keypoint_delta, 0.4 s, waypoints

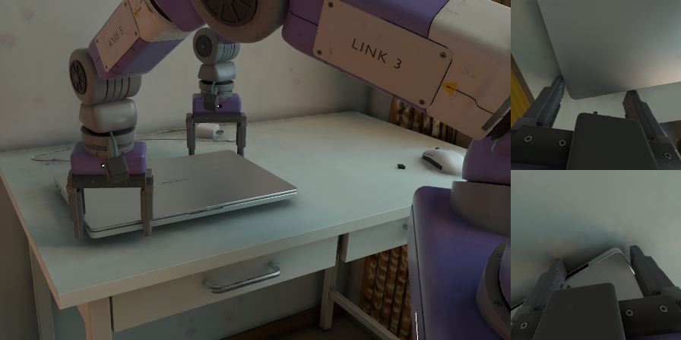R -66 353 1050, 1 100 2, 99 -2 14, 90. L -188 347 690, -2 100 9, 99 1 16, 82. Camera 377, 2 34 94, 100 -4 0

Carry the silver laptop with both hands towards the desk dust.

R497513493501499492491503495 L504518506496498509505500510
